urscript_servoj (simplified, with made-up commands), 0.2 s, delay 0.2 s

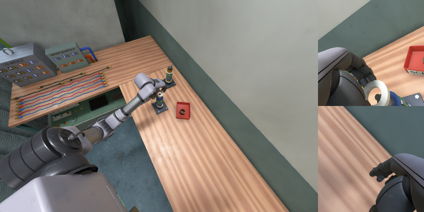R joints -44 44 119 11 -36 35, 291 -413 102, 0 0 -100, 100 0 0, 96, tips 15 -12 123, 26 105 124, 5 106 125, -16 106 122, -40 102 103. L joints 6 24 110 21 -76 8, 512 378 213, 3 0 -100, -100 0 -3, 45, tips 15 -15 124, 23 -76 126, 5 -74 125, -12 -43 56, -28 -40 51. Torso joints 635. Base. Head 48 62. Camera 203 47 879, 31 34 -89, 74 -67 0
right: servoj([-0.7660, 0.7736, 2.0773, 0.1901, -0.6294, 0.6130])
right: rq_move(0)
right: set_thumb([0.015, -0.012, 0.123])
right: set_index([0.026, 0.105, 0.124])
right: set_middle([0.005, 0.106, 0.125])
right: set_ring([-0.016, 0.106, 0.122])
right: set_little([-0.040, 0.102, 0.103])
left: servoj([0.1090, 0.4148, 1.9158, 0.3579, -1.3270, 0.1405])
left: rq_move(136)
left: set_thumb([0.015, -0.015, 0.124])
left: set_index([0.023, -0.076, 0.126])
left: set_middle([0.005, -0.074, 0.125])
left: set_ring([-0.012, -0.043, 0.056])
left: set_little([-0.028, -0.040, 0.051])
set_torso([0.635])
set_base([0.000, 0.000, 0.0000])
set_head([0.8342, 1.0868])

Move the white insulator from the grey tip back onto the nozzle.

right: servoj([-0.7653, 0.7722, 2.0776, 0.1906, -0.6302, 0.6114])
left: servoj([0.0871, 0.3790, 1.8384, 0.3319, -1.2359, 0.1033])
left: rq_move(175)
left: set_thumb([0.016, -0.032, 0.122])
left: set_index([0.022, -0.067, 0.124])
left: set_middle([0.005, -0.066, 0.123])
left: set_little([-0.027, -0.040, 0.051])
set_head([0.8316, 1.0869])
